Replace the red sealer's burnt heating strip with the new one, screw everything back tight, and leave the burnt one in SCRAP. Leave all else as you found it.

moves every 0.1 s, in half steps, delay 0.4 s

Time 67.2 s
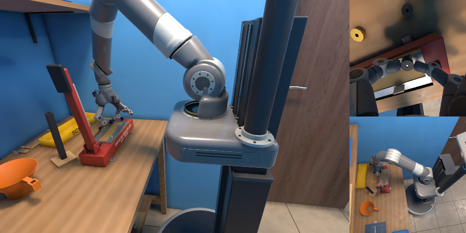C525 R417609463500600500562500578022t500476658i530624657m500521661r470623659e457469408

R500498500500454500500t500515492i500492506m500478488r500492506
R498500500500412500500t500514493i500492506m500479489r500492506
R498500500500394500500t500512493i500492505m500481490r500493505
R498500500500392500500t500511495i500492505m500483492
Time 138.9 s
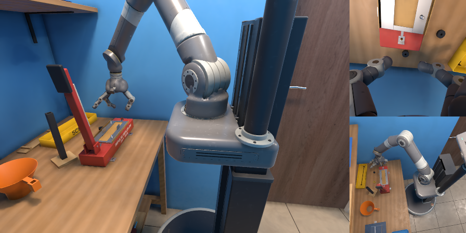C525 R424598484493599509400492501047t500458668i530624657m500529660r470625657e487460435

R497546515495508503500t500494504i500501500m500500499r500500501
R500542510496506503500t500502500
R499536506496504503500t500505497m500502500
R500530502r500501500
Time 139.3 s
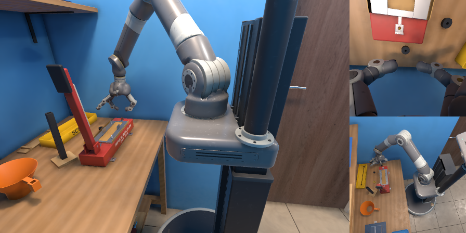C525 R424606491490599505401490507035t500469657i530624657m500527660r470625657e487467444

R500522500498502502500
R500516500
R500510500500502500500
R500506500
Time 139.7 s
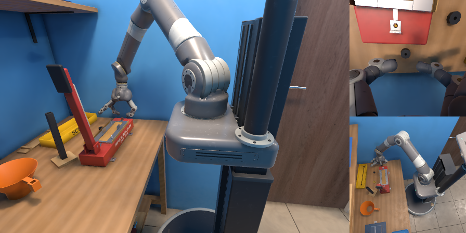C525 R424615493489599502401489512035t500469659i530625656m500527659r470624657e485474450

hold
hold
R500500500
hold
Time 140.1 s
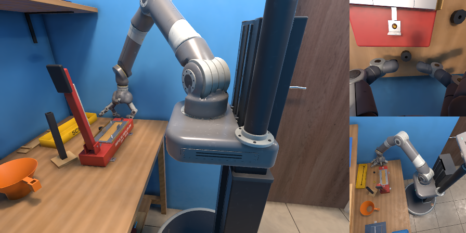C525 R424618493488599501402488513033t500470658i530625657m500527660r470625657e485476452

R498504500
R498512498
R496520499
R496524501500500502500
R498524500
R502522500
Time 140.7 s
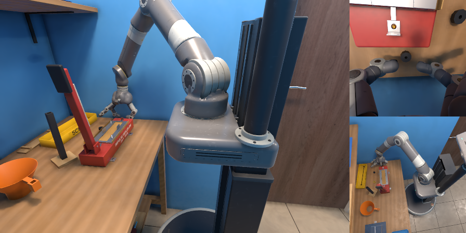C525 R424619493488599501402488513033t500470658i530625657m500527660r470625657e484477452

R500518500t500507500m500496501
R500514500t500509500
R500510500t500505500m500495500
Rt500503500m500495500
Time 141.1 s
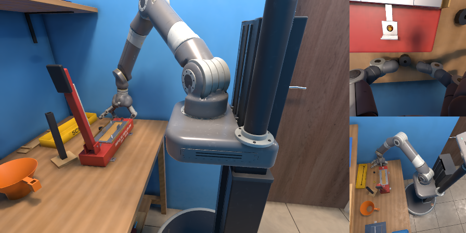C525 R423623493488599502402488513033t500470658i530625657m500527660r470625657e483480454

Rt500502500m500495500
Rt500498499m500499499
Rt500500498i500497502m500496497r500497502
Rt500502497i500493506m500493496r500493506
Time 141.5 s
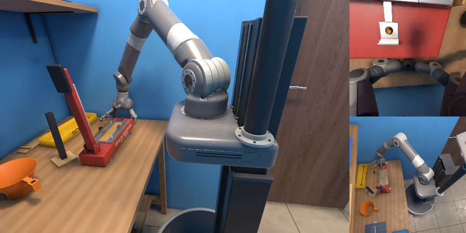C525 R423627493488599502402488513023t500477658i530625657m500523660r470625657e482482455

Rt500504497i500493506m500492496r500493506
Rt500506498i500492506m500492498r500492506
Ri500492506r500492506
Ri500492506r500492506
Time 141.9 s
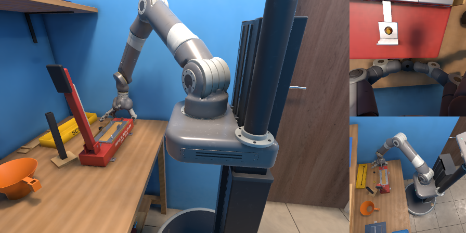C525 R423627493488599502402487513022t500476658i530624657m500521660r470624657e482482455

Rt500506498i500492505m500491497r500492505
Ri500492505r500492505
R500494500i500492505r500492505
R500484500i500492505m500491496r500492505
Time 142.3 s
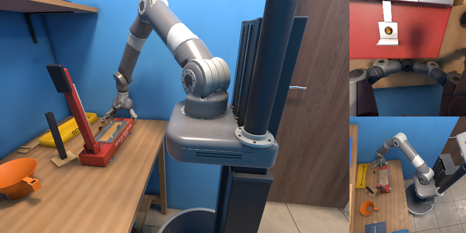C525 R423627493488599502402488513019t500477657i530614665m500519660r470614666e482482455

R502466498500496500500i500492505r500492504
R501450496500492500500
R500434492500484500500
R501420484500476500500i500499500r500497501
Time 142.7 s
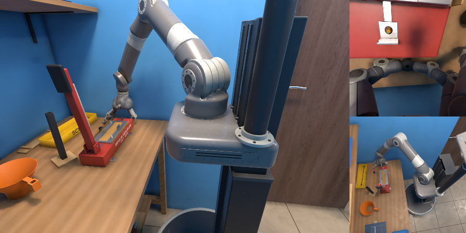C525 R423626493488599502402487513019t500477657i530605672m500519660r470604672e482482455

R499420474500470500500
R496434462500466500500e535462481
R493452456500466500500i500498500r500499501
R490464451500466500500
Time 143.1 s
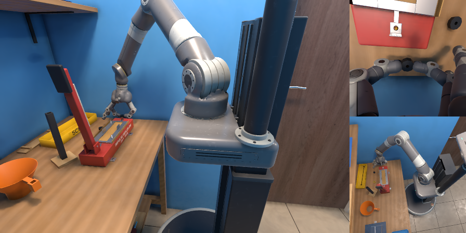C525 R423614492487599501401487504019t500477657i530598676m500519660r470597675e486475452

R487476444500464500500i500497501
R481484436500464500500
R478494433500468498500
R478502433500472498500
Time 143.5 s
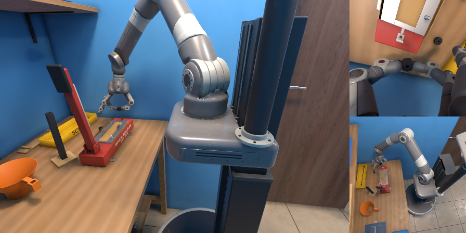C525 R422601483487599498403487479019t500477657i530596676m500519660r470595676e493466447

R482510442498476498500
R489514465498484498500
R495514485498492498500
hold
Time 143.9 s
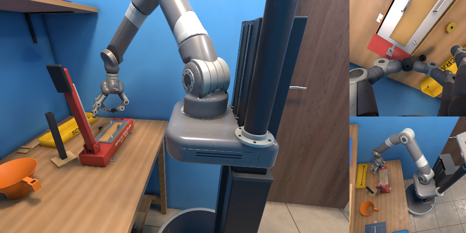C525 R418598469488599496412487454019t500477657i530594676m500519660r470595677e493462443

R500500498
hold
hold
R500502502
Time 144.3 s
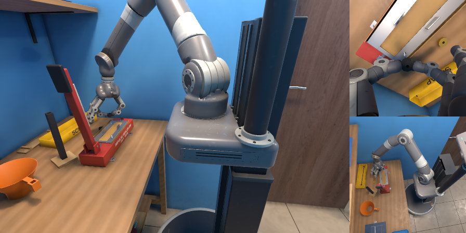C525 R416601462490599493417488445019t500477657i530594676m500519660r470595677e490464442

R502506502
R502510502
R502512502
R500512500
R500512500
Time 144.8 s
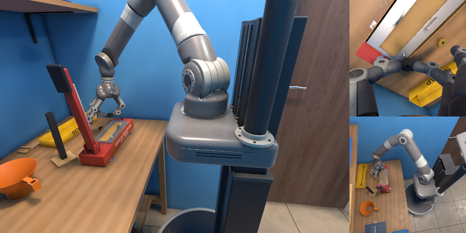C525 R416600462490599493417488445019t500477657i530594676m500519660r470595677e490464442

R500510500
R500510500
R500510500m500490495
R500512500
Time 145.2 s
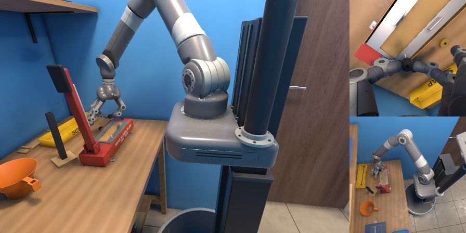C525 R416603463490599493417488445019t500477657i530594676m500519660r470595677e489465443

R500512500
R500510500
R500510500
R500510498
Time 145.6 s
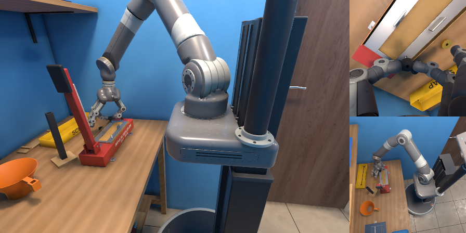C525 R416605463490599493417488445019t500477657i530594676m500519660r470595677e488466444

R500508498
R500506500t500505498m500492496
R500504500t500502499m500496498
R500502500t500499500m500501500
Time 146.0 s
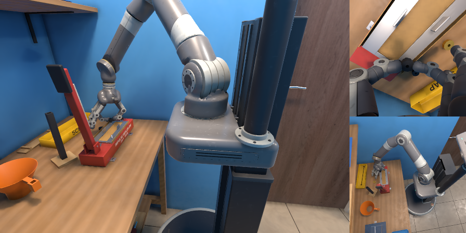C525 R416608463490599493417488445019t500477657i530594676m500519660r470595677e487467445

Rt500498500m500502500
Rt500497500m500503500
Rt500497500
hold
